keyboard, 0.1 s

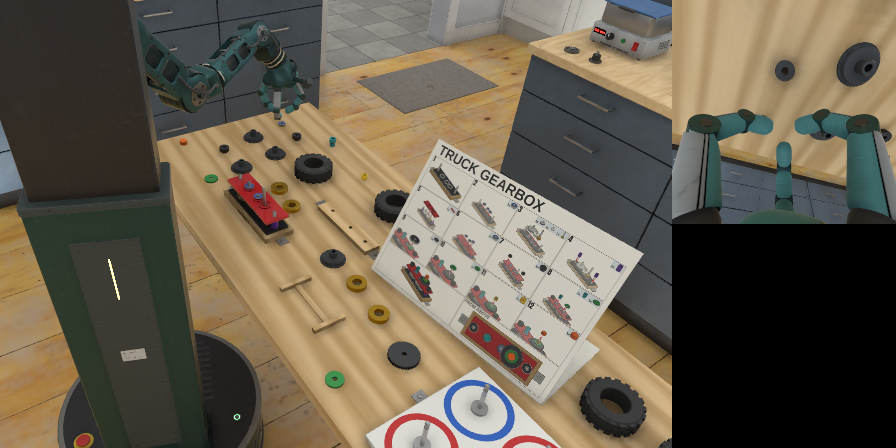R -114 780 1443, -1 100 -1, -90 -1 -43, 28, tips 0 -22 137, 19 11 137, -20 11 137. Base. Camera 836, 3 63 78, 100 -5 0

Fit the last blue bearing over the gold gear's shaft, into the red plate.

> d1 f3 w9 q1
